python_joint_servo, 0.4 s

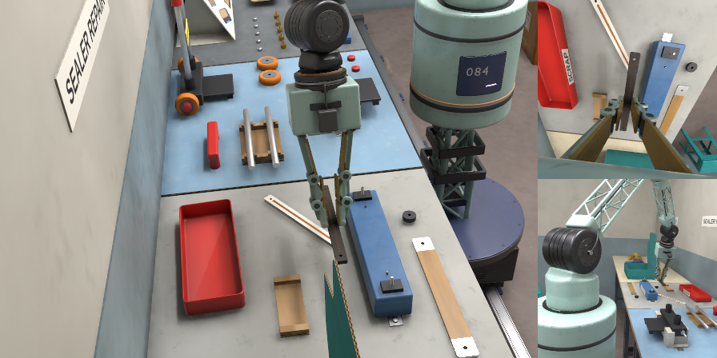R joints 40 45 103 31 22 -68, 727 -500 918, 30 1 -96, 0 100 1, 19. Torso joints 158. Camera 1639 -638 1684, -80 3 -59, 9 99 -8
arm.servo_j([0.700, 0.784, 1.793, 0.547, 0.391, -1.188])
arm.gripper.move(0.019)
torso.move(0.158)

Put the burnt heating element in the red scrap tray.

arm.servo_j([0.798, 0.831, 1.658, 0.478, 0.480, -1.200])
arm.gripper.move(0.009)
